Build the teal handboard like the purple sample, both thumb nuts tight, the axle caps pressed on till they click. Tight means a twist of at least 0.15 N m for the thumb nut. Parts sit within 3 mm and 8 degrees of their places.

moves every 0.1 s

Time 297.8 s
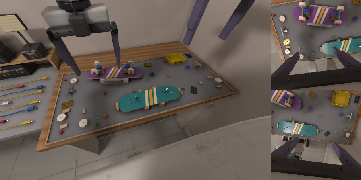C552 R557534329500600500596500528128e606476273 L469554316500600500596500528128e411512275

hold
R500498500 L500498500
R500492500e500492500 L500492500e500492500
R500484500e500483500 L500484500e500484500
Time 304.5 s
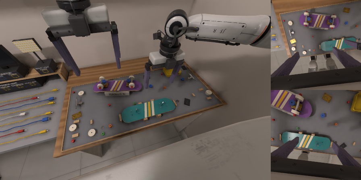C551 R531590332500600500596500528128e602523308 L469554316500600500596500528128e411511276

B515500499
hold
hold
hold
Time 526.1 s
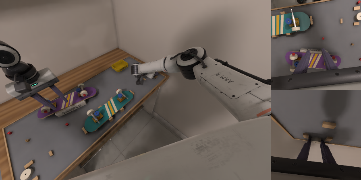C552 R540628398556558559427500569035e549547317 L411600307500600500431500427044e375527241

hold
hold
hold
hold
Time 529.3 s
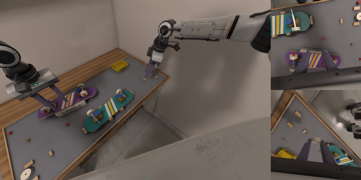C552 R518602361479598502493500400035e589520313 L411600307500600500431500427044e375527241

R490501484501471490500
R491500483502471490500
R491500483502471490500
R490500484503471491500
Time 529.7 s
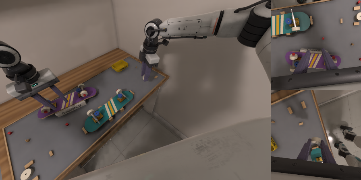C552 R514602354495600498537500407035e579517316 L411600307500600500431500427044e375527241

R490500484505471491500
R490500483506471492500
R490500483506471493500
R491500483507471493500e490489499
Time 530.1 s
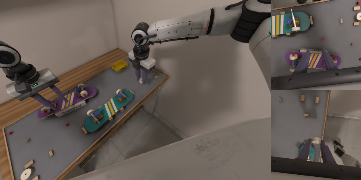C552 R510602347506600507574500433035e573515317 L411600307500600500431500427044e375527241

R491500483508471494500e492487498
R490499484508472496500
R489500484508471497500
R490501483509471497500
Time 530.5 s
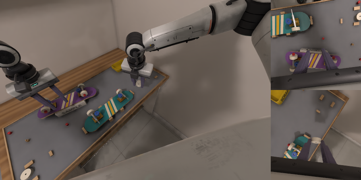C552 R505602340507597523596500472035e571510316 L411600307500600500431500427044e375527241

R490500483509471499500
R490499484509471500500
R491500484510472501500
R490501483510472502500
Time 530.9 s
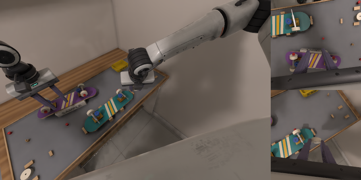C552 R501602332493592538599500517035e573508315 L411600307500600500431500427044e375527241

R490500483509471503500e514498497
R490500484508471504500
R491505484508472505500
R491512484507473505500
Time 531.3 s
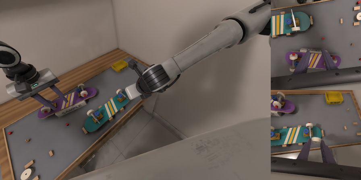C552 R497603326473586543585500553035e581510314 L411600307500600500431500427044e375527241

R493521489505481504500e519532501
R497529495502491502500e513542503
R499529499501497501500e509538503
R500523500e503526502
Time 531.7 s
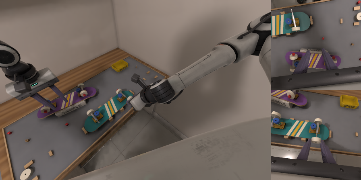C552 R495612321459582539569500572035e586525315 L411599307500600500431500427044e375527241

R501514500e502513501
hold
R500501500
R500499501500500500500
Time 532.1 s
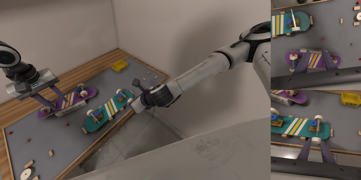C552 R495618321459582540569500572035e586528315 L411600307500600500431500427044e375527241

hold
R500500500
R498500502
R496499504500499500500
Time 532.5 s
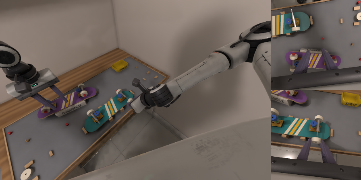C552 R494618322459582540569500572035e586528315 L411600307500600500431500427044e375527241

R495499505
R495500505
R496500504
hold
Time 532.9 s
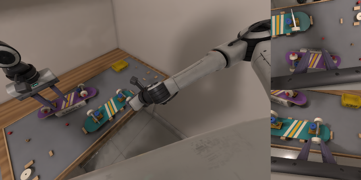C552 R492618324458582539569500573035e585528315 L411600307500600500431500427044e375527241

hold
hold
hold
hold
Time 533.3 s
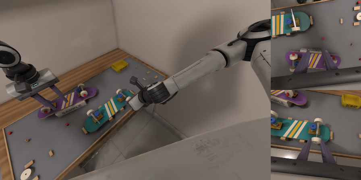C552 R492618324458582539569500573035e585528316 L411600307500600500431500427044e375527241

hold
hold
hold
hold
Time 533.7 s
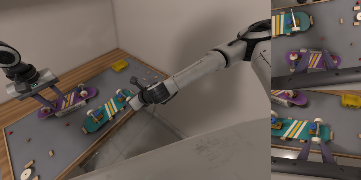C552 R492618324458582539569500573035e585528316 L411600307500600500431500427044e375527241

hold
R496500503
R493500507
R493500507
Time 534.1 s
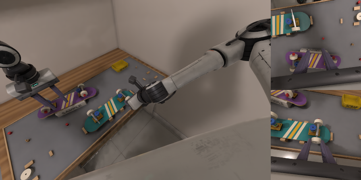C552 R491618326459582539569500573035e583528316 L411600307500600500431500427044e375527241

R495499505
hold
hold
hold
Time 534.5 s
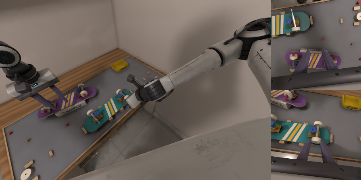C552 R490618327458582539569500573035e582527316 L411600307500600500431500427044e375527241

hold
hold
hold
hold
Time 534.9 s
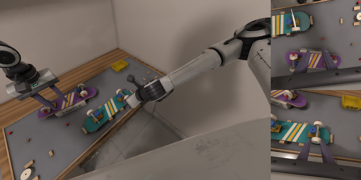C552 R490618327458582539569500573035e582527316 L411600307500600500431500427044e375527241

hold
hold
hold
hold
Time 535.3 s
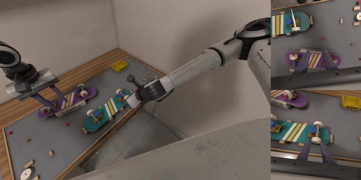C552 R490618327458582539569500573035e582527316 L411600307500600500431500427044e375527241

hold
hold
R500500500
hold
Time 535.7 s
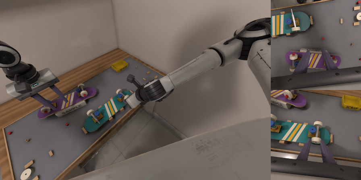C552 R490618327458582539569500573035e582527316 L411600307500600500431500427044e375527241

hold
hold
hold
hold
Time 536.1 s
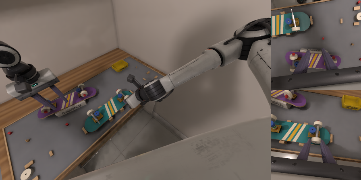C552 R490618327458582539569500573035e582527316 L411600307500600500431500427044e375527241

hold
hold
hold
hold
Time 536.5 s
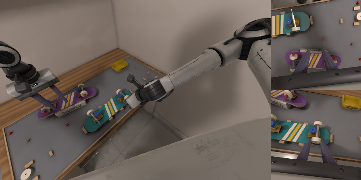C552 R490618327458582539569500573035e582527316 L411600307500600500431500427044e375527241

hold
hold
hold
hold
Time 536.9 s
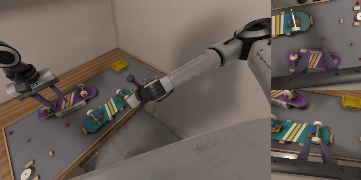C552 R490618327458582539569500573035e582527316 L411600307500600500431500427044e375527241

hold
hold
hold
hold
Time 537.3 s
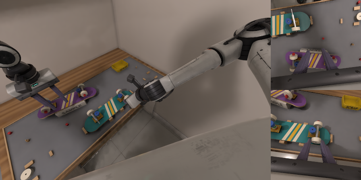C552 R490618327458582539569500573035e582527316 L411600307500600500431500427044e375527241

hold
hold
hold
hold
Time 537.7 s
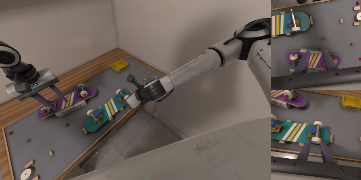C552 R490618327458582539569500573035e582527316 L411600307500600500431500427044e375527241

hold
hold
hold
hold
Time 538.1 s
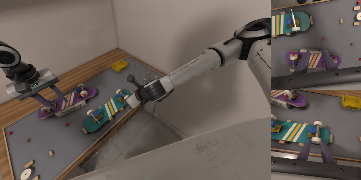C552 R490618327458582539569500573035e582527316 L411600307500600500431500427044e375527241

hold
hold
hold
hold
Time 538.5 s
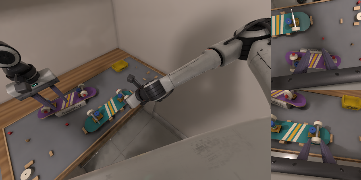C552 R490618327458582539569500573035e582527316 L411600307500600500431500427044e375527241

hold
hold
hold
hold
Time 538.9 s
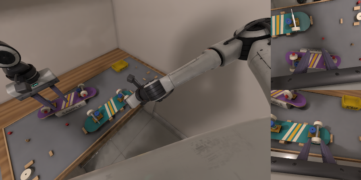C552 R490618327458582539569500573035e582527316 L411600307500600500431500427044e375527241

hold
hold
hold
hold
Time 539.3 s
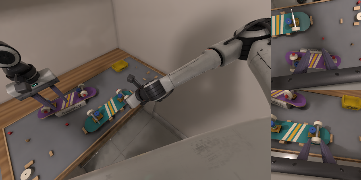C552 R490618327458582539569500573035e582527316 L411600307500600500431500427044e375527241

hold
R500500500500500500514
R500500500500500500509
hold
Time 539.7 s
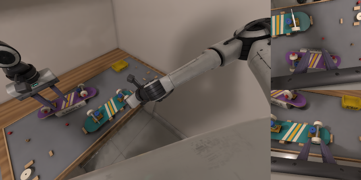C552 R490618327458582539569500573035e582527316 L411600307500600500431500427044e375527241

hold
hold
hold
R501498499 L500500499500499500508
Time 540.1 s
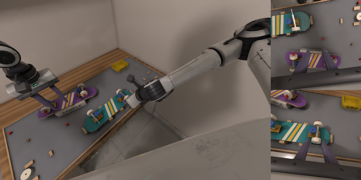C552 R490618327458582539569500573044e582527316 L411600307500600500431500427044e375527241

R506488494 L498501494502493502500
R513476490 L496503488504486505500
R520473497495500494500 L494505481505479507500
R525476509489500488500 L493505476505474509500
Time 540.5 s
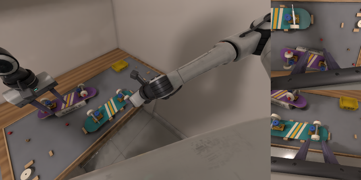C552 R495609325461584537569500573044e587520314 L409601302493600504447500415052e373527237

R525479518486500485500e504467491 L492506476504474509500
R525482523484501483500e501488497 L493506479503476509500
R526483524483501482500e494498502 L493505479502475510500
R527484524482500482500 L493506476501473511500
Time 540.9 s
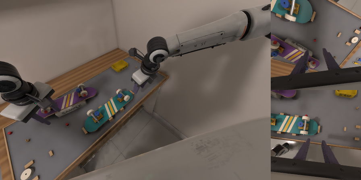C552 R507601334484597516569499572044e588512312 L406603292477597504484500401052e372528234

R522488520485499485500 L493507474500472511500e504502510
R512499512491499490500 L492507474499471511500e506500514
R506508505496500495500 L492506474497471512500
L492506474496471511500
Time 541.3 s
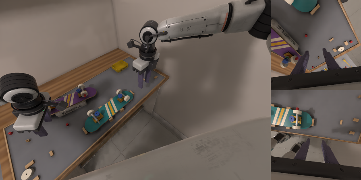C552 R513600340499600500568500573044e581512314 L403607280461591489527500404052e374529239

R501502501e499501500 L492507474495471511500e506503513
Re500502500 L492507474494471510500e509493514
L492506474493471509500e507492512
L492505475492471509500e505499509
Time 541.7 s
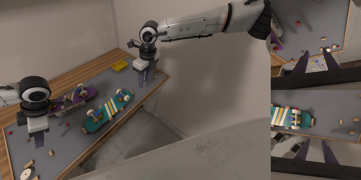C552 R513599340500600500569500573044e581512314 L399609269458583463566500425052e377527245

L492506474491471508500
L492507474491471506500
L492507474490471505500
L492506474489472504500
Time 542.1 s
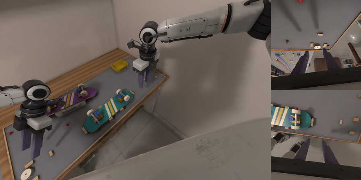C552 R513600340500600500569500573044e581512314 L396612259471573439590500457052e376532244

L492506474489472503500
L492506474489471502500
L492506475488472501500e495510488
L492507476489474500500e495508486
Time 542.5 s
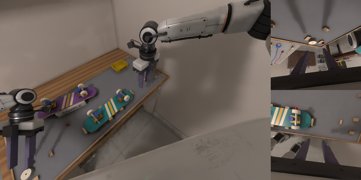C552 R513600340500600500569500573044e581512314 L392615246504558418600500505052e374537239

L494508480491478499500e496508487
L496512487495487499500
L498512495498494500500
L500507499
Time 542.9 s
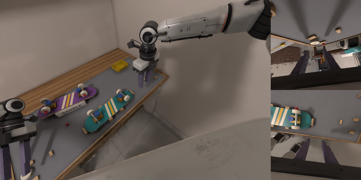C552 R513600340500600500569500573044e581512314 L390619240524550417596500527052e373541236

hold
hold
hold
L500511500
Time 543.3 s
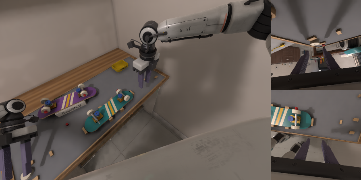C552 R513600340500600500569500573044e581512314 L390620240524550417596500528052e373541236

L501521500
L501519500
L500512501
L500506500
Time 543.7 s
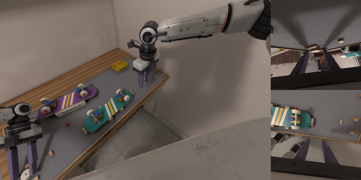C552 R513600340500600500569500573044e581512314 L390627240524550417596500528052e375545238

hold
L500500500500500500500
L499500500500500500473
hold
